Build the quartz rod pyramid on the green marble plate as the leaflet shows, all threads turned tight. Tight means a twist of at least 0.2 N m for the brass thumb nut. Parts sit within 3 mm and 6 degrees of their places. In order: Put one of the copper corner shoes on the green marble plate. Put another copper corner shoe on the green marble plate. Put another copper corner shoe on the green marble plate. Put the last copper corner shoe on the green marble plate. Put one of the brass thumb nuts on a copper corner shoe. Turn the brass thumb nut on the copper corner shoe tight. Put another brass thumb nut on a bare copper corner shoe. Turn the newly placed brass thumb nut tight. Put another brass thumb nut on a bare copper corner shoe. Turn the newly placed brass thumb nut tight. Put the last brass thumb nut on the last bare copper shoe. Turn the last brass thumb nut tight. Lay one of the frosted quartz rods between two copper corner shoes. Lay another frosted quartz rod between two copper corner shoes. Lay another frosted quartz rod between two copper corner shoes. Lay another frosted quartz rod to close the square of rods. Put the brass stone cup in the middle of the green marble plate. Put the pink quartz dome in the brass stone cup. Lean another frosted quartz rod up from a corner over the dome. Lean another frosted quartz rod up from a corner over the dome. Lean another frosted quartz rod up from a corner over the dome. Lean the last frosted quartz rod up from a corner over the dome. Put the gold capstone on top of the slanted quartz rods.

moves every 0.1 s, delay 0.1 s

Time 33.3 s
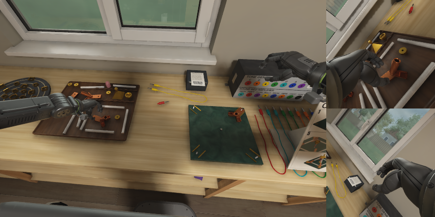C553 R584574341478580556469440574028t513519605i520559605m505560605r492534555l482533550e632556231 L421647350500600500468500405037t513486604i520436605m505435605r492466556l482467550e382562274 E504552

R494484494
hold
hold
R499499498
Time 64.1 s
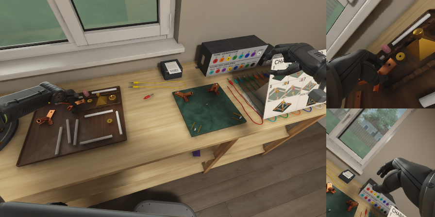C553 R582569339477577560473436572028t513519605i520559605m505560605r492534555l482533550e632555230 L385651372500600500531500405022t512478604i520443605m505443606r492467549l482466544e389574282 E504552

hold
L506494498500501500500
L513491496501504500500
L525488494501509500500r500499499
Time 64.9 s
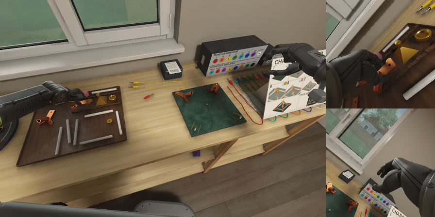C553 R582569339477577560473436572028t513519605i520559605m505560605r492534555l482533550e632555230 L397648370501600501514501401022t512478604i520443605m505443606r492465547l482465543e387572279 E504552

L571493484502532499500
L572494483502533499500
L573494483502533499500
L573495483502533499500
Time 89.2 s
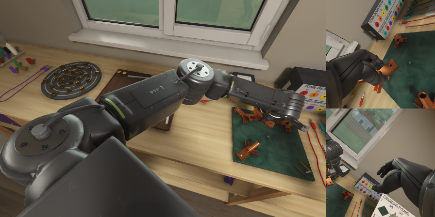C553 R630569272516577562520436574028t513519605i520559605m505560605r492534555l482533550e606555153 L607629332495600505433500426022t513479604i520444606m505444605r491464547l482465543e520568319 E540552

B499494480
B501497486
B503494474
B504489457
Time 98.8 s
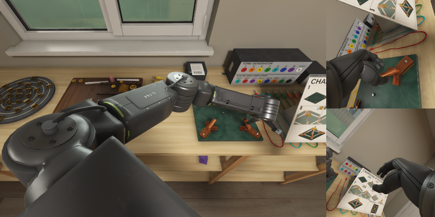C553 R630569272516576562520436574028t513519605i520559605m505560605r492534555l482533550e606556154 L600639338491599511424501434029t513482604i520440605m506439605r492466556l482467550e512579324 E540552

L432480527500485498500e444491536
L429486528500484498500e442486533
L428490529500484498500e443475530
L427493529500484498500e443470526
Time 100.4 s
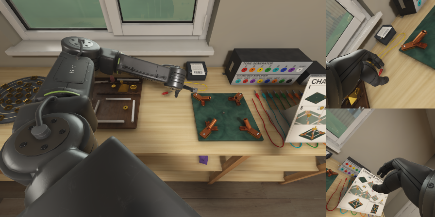C553 R631568272516576562520436574028t513519605i520559605m505560605r492534555l482533550e607555154 L513631374496600506483505402031t512482604i520439605m506439605r492466556l482467550e437563339 E540552

L428503529499484499500
L428504529499484498500
L428505529500484498500
L428505528500484499500
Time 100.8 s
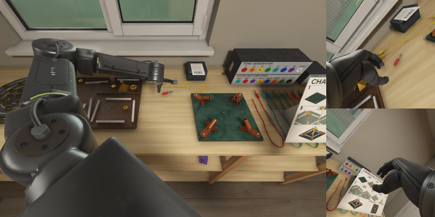C553 R631569272516577562520436574028t513519605i520559605m505560605r492534555l482533550e607555154 L494632382497600504498504400031t512482604i520439605m506439605r492466556l482467550e427562334 E540552

L428506528500483499500
L428506528500483499500
L428507529499483499500
L428508529499484499500
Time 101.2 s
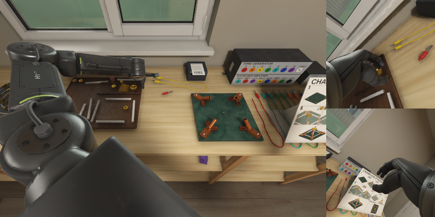C553 R631569272516577562520436574028t513519605i520559605m505560605r492534555l482533550e607556154 L470634392498600503518503402031t512482604i520439605m506439605r492466556l482467550e416561327 E540552

L428509529499484499500
L429511528500484499500
L430512527500484499500
L435514525500485499500
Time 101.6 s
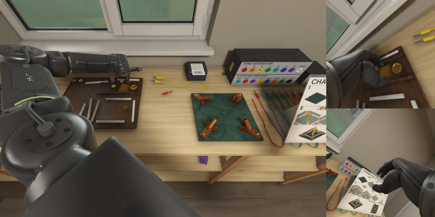C553 R631569272516577562520436574028t513519605i520559605m505560605r492534555l482533550e607556154 L450637400499600501533501406031t512482604i520439605m506439605r492466556l482467550e414561325 E540552

L443514523500486500500
L454515518500489500500
L466514514
L478513508500496500500
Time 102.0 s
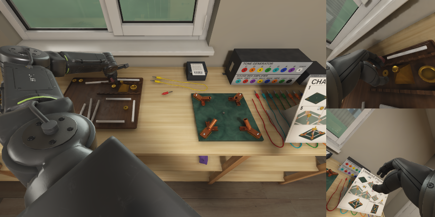C553 R631569272516577562520436574028t513519605i520559605m505560605r492534555l482533550e607556154 L430642408500600500548500412031t512482604i520439605m506439605r492466556l482467550e415562326 E540552

L487511504
hold
L497503500
hold
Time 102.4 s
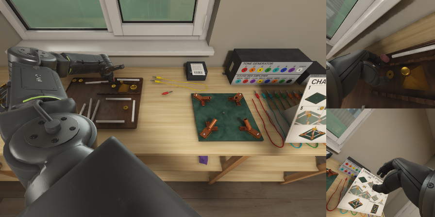C553 R631569272516577562520436574028t513519605i520559605m505560605r492534555l482533550e607556154 L426645410500600500550500413031t512482604i520439605m506439605r492466556l482467550e417564327 E540552

hold
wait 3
L502500499
hold
hold
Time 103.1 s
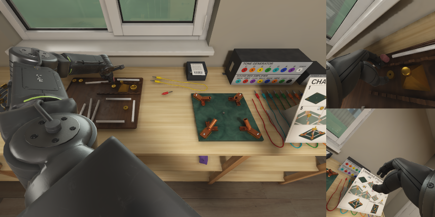C553 R631569272516577562520436574028t513519605i520559605m505560605r492534555l482533550e607556154 L426646410500600500550500413031t512482604i520439605m506439605r492466556l482467550e417564327 E540552

hold
hold
L500506498
L500514497
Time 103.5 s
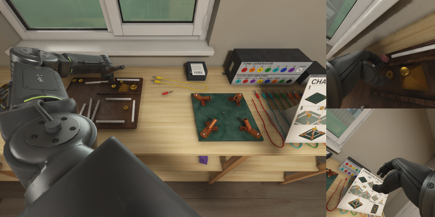C553 R631569272516577562520436574028t513519605i520559605m505560605r492534555l482533550e607556154 L426646410500600500550500413031t512482604i520439605m506439605r492466556l482467550e417564327 E540552

L500521497
L500524498e513507509
L500522499e513507508
L500517499t500497500i500503500m500503500
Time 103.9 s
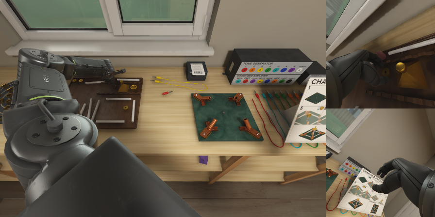C553 R631569272516577562520436574028t513519605i520559605m505560605r492534555l482533550e607556154 L426653409500600500550500413031t512482604i520439605m506439605r492466556l482467550e419566329 E540552

L500510499t500495500i500505500m500505500
L499506499i500505500m500505500
Lt500496500i500505500m500505500
Lt500496500i500505500m500505500
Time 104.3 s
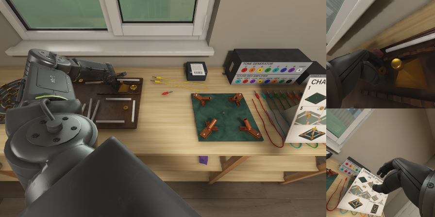C553 R631569272516577562520436574028t513519605i520559605m505560605r492534555l482533550e607556154 L426656410500600500550500413022t513478604i520443605m505443605r492466556l482467550e422567330 E540552

Lt500501500i500505500m500503500
Lt500497499i500501499m500501499r500500499
Lt501491497i499503498m500503498r500500498l500499499
Lt502484496i499504498m499504498r500500497l501500498
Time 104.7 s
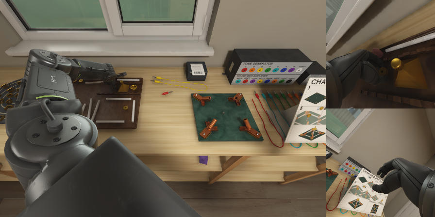C553 R631569272516577562520436574028t513519605i520559605m505560605r492534555l482533550e607556154 L426657410500600500550500413020t512479604i520446605m506445605r492466556l482467550e422568330 E540552

Lt501486496m499505498
Li499506499m500506498r500500498l501500498
L500498499t501488497m500506498r500500498l501500498
L500492499r500500498
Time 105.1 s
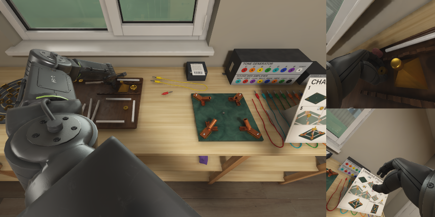C553 R631569272516577562520436574028t513519605i520559605m505560605r492534555l482533550e607556154 L426657410500600500550500413018t513476604i520446605m505445605r492466553l483467548e422568330 E540552

L500484499r500500498l500500498
L501470498
L505459495500502501500r500500498l500500498
L520456485500510500500
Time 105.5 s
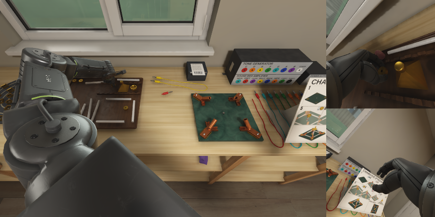C553 R631569272516577562520436574028t513519605i520559605m505560605r492534555l482533550e607556154 L427651409500600500550500413018t513476604i520446605m505445605r492466551l482467545e420566329 E540552

L536460474500519500500
L550467465500528500500t500488497r500499498l500499499
L558475460500533500500
L562481457500536500500
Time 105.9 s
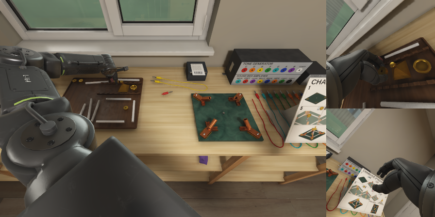C553 R631569272516577562520436574028t513519605i520559605m505560605r492534555l482533550e607556154 L437640402500600500532500405018t513476604i520446605m505445605r492466549l482467544e412561323 E540552

L564486456500537499500
L565489454500537499500
L566491454499537499500r499499499l500499499
L566493454499537500500
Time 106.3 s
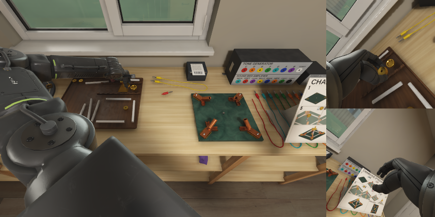C553 R631569272516577562520436574028t513519605i520559605m505560605r492534555l482533550e607556154 L457635390500600501494501400018t512476604i520446605m505445605r492465548l482466544e407558318 E540552

L566494454499537499500
L566495454499537499500
L566496454499537499500
L566497454500537499500
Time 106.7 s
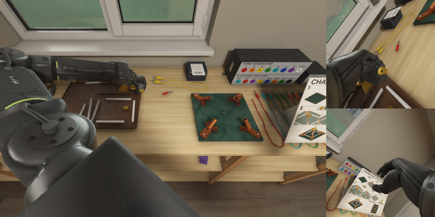C553 R631569272516577562520436574028t513519605i520559605m505560605r492534555l482533550e607556154 L477633376500600500457500410018t512476604i520446605m505445605r491465547l482465543e407558319 E540552

L565497454500537499500
L565498454500537499500
L566499454499537500500e529508526
L566500454499537500500e535508528
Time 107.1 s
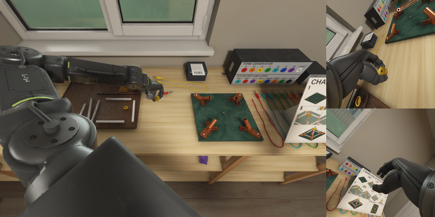C553 R631569272516577562520436574028t513519605i520559605m505560605r492534555l482533550e607556154 L497633362500600501426501433018t512476604i520446605m505445605r491465547l482465543e412560324 E540552

L565499455499536500500e540507529
L565500455500536499500e545506529
L565500455500536499500
L564501454500536499500
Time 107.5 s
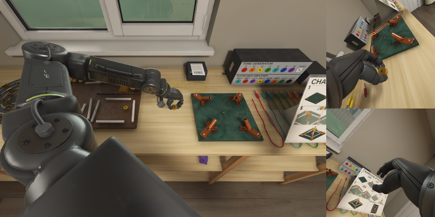C553 R631569272517577562520436574028t513519605i520559605m505560605r492534555l482533550e607556154 L517633349500600500406500466018t512476604i520446605m505445605r491465547l482465543e423563332 E540552

L564502455500536499500
L564504455500537500500
L562507457500535500500e571506518
L552515464500527500500e563508512
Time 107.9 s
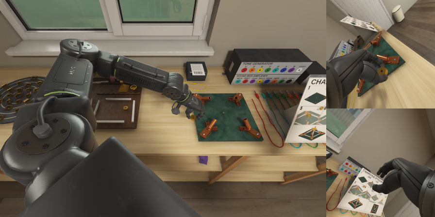C553 R631569272517577562520436574028t513519605i520559605m505560605r492534555l482533550e607556154 L537634335500600500400500505018t512476604i520446605m505445605r491465547l482465543e441565340 E540552

L538524473500518499500e549512506
L521530483
L509531491
L502525497
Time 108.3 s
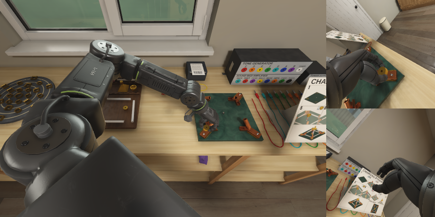C553 R631569272516577562520436574028t513519605i520559605m505560605r492534555l482533550e606555154 L549641327500600500403500525018t512476604i520446605m505445605r491465547l482465543e458568343 E540552

L500518499
L499510500
hold
hold
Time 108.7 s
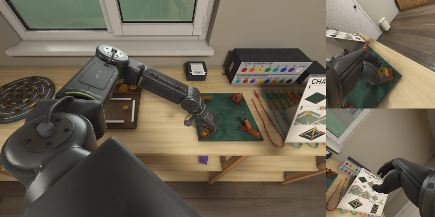C553 R631569272516577562520436574028t513519605i520559605m505560605r492534555l482533550e607555154 L550647327500600500403500525018t512476604i520446605m505445605r491465547l482465543e461572343 E540552

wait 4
L498500500
hold
hold
hold
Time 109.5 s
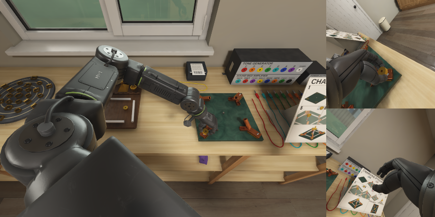C553 R631569272516577562520436574028t513519605i520559605m505560605r492534555l482533550e607555154 L549647327500600500403500525018t512476604i520446605m505445605r491465547l482465543e460572343 E540552

hold
L498500500
L498501500
L498502500
L499503500t502488497r500499500
L499505500
L499505500
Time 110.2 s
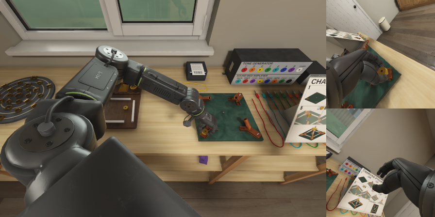C553 R631569272516577562520436574028t513519605i520559605m505560605r492534555l482533550e607555154 L549648327500600500403500525018t512476604i520446605m505445605r491464547l482465543e460572343 E540552

L499505500
L499504499
hold
hold
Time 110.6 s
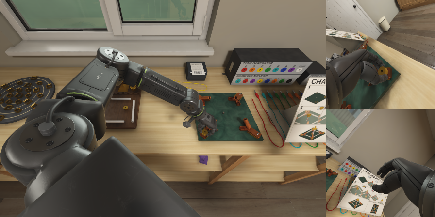C553 R631569272516577562520436574028t513519605i520559605m505560605r492534555l482533550e607555154 L549650327500600500403500525018t513476604i520446605m505445605r491464547l482465543e461573343 E540552

hold
Lt501491498i499505499m500505499
Lt500497499i500502499m500502499
L499499500t500501500i500499500m500499500
Lt500501500
Lt500502500i500498500m500498500
Lt500502500i500497500m500497500
Lt500506500i500493500m500494500r500501501l500500501
Lt500505500r500500503l501502502
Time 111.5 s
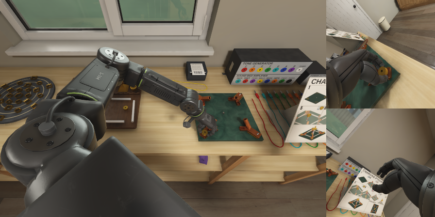C553 R631569272516577562520436574028t513519605i520559605m505560605r492534555l482533550e607555154 L549650327500600500403500525023t513479604i520443605m505442605r491464547l482465543e461573343 E540552

Li500496500r500502505l500502504
Lr500501503l500501503
L500500500r500502504l500500502
L507500502l500500501
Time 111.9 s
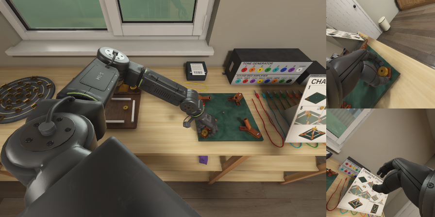C553 R631569272516577562520436574028t513519605i520559605m505560605r492534555l482533550e607555154 L549650327500600500403500525033t513483604i520437605m505437605r491465551l482467546e461573343 E540552

L515501505r500501503l500500501
L519500505l500500501
L519500504l501500501
L517499499500500500500r500500501l501500501
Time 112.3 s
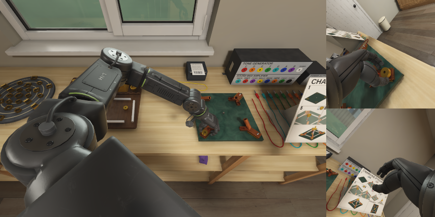C553 R631569272516577562520436574028t513519605i520559605m505560605r492534555l482533550e607556154 L553650328500600500403500525036t512486605i520437605m505437605r492467554l481467547e464574343 E540552

L515499494t501495500l500500501
L511499489t502492500l500500501
L507499485t504491500l500500502e510498500
L500499484t507490500e504499500
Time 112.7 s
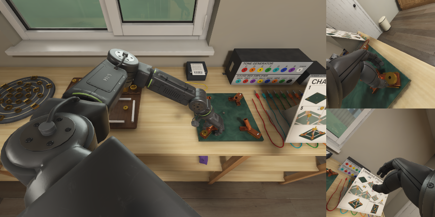C553 R631569272516577562520436574028t513519605i520559605m505560605r492534555l482533550e607555154 L557650328500600500403500525039t508490604i520437605m505437605r492467555l482467548e469574342 E540552

L495499483t510491500
L489500486t512495500
L484501491t511501501
L482502498t508506501
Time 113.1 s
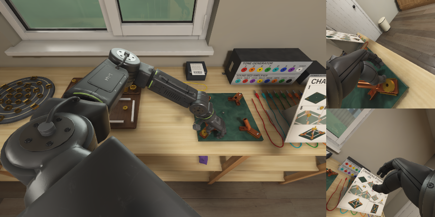C553 R630569272516577562520436574028t513519605i520559605m505560605r492534555l482533550e606555154 L557650324500600500403500526025t511475603i520437605m505437605r492467555l482467550e468574342 E540552

L483502505t505508501
L487501510t501510501
L492501514t497511501
L498500515t496511501
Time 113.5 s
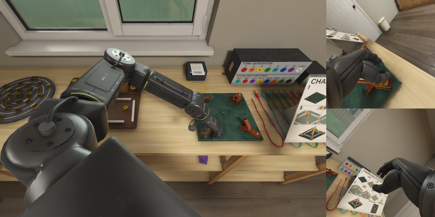C553 R631569272516576562520436574028t513519605i520559605m505560605r492534555l482533550e607556154 L553650324500600500403500525028t522479604i520437605m505437605r492467555l482467550e465574343 E540552

L503500514t494509501
L508500512t490505501
L512500507t489500500
L513500501t491496500
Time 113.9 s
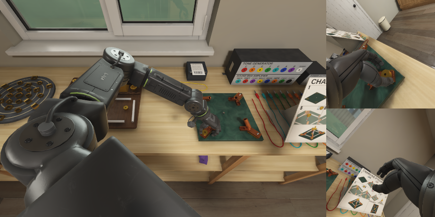C553 R631569272516576562520436574028t513519605i520559605m505560605r492534555l482533550e607556154 L554650328500600500403500525042t520492605i520437605m505437605r492467555l482467550e466573343 E540552

L513500495t492492499
L510499489t495490499
L506499486t499488499e509498500
L500499484t503488500e504499500
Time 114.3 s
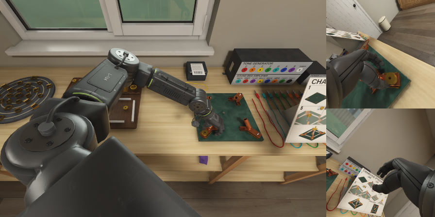C553 R631569272516577562520436574028t513519605i520559605m505560605r492534555l482533550e607555154 L557650328500600500403500525042t506492604i520437605m505437605r492467555l482467550e469574342 E540552

L495499484t507489500
L489500486t510493501
L485501491t511498501
L482501498t511504502
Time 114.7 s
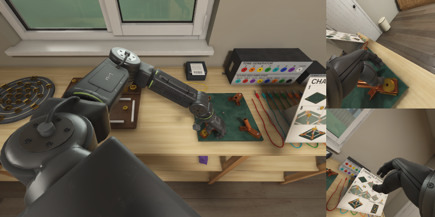C553 R631569272516577562520436574028t513519605i520559605m505560605r492534555l482533550e606555154 L557650324500600500403500525025t505476603i520437605m505437605r492467555l482467550e469573342 E540552

L482502504t509508502
L486502510t506512502
L490502514t502515502
L497501516t496517502
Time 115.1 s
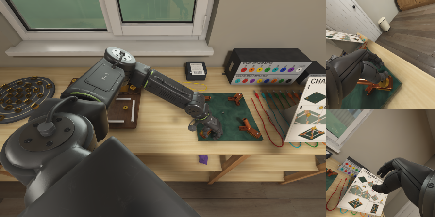C553 R631569272516576562520436574028t513519605i520559605m505560605r492534555l482533550e607556154 L553650324500600500403500525023t522474603i520437605m505437605r492467555l482467550e465573343 E540552

L502501515t495516502
L508500512t490511501
L512500507t490504500
L514500500t492498500
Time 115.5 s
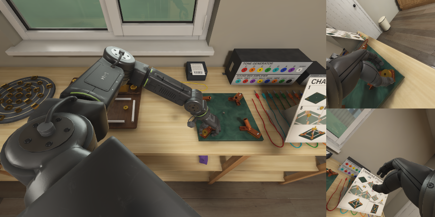C553 R631569272516577562520436574028t513519605i520559605m505560605r492534555l482533550e607556154 L554650328500600500403500525043t518493605i520437605m505437605r492467555l482467550e467573343 E540552

L512499495t493495500
L509499489t496492500
L505499486t499490500
L500500485t503488500e504499500
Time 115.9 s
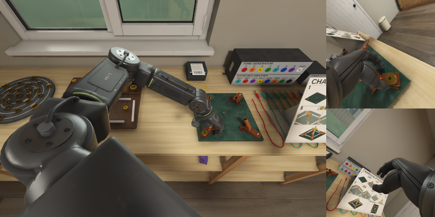C553 R631569272516577562520436574028t513519605i520559605m505560605r492534555l482533550e607555154 L558650327500600500403500525044t506494604i520437605m505437605r492467555l482467550e470574342 E540552

L495500484t507487500
L490500486t512488500
L486500489t515490500
L483500494t519496501
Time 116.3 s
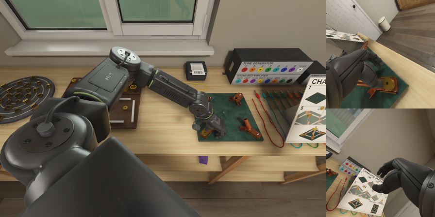C553 R631569272516577562520436574028t513519605i520559605m505560605r492534555l482533550e606555153 L557650324500600500403500526031t499481602i520437605m505437605r492467555l482467550e469573342 E540552

L482501502t515504502
L485502509t511510502
L490502514t506512502
L494502512t500514503
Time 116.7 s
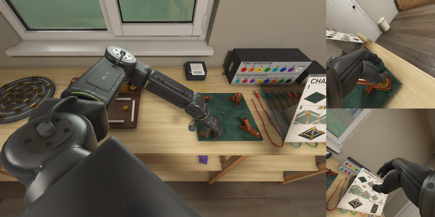C553 R631568272516576562520435574028t513519605i520559605m505560605r492534555l482533550e607556154 L553650324500600500403500525022t520472602i520437605m505437605r492467555l482467550e466573343 E540552

Lt499514503
Lt495512502
Lt494508501
Lt493503500
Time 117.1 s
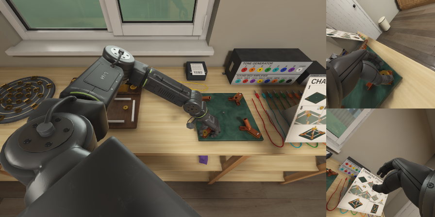C553 R631569272516577562520436574028t513519605i520559605m505560605r492534555l482533550e607556154 L552650327500600500403500525038t522488605i520437605m505437605r492467555l482467550e465572343 E540552

Lt492497500
L499499500t493494500
L502499504
L505500507t497494499
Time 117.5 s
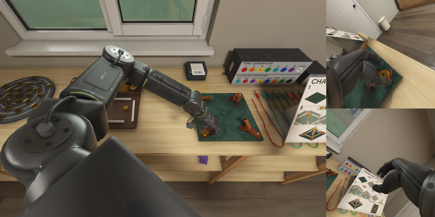C553 R631569272516577562520436574028t513519605i520559605m505560605r492534555l482533550e607555154 L552651327500600500403500525039t515489605i520437605m505437605r492467555l482467550e465572343 E540552

L510500508t497494499
L513500506t496493499
L514500500t497491499
L514499495t498490499
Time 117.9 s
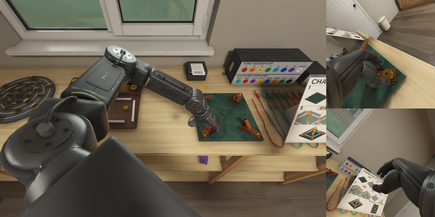C553 R631568272516577562520436574028t513519605i520559605m505560605r492534555l482533550e607555154 L555651329500600500403500525039t511489605i520437605m505437605r492467555l482467550e468573343 E540552

L511499489t501490499
L506499486t503491499e510500499
L500499484t505493499e504498500
L495499484t507496500
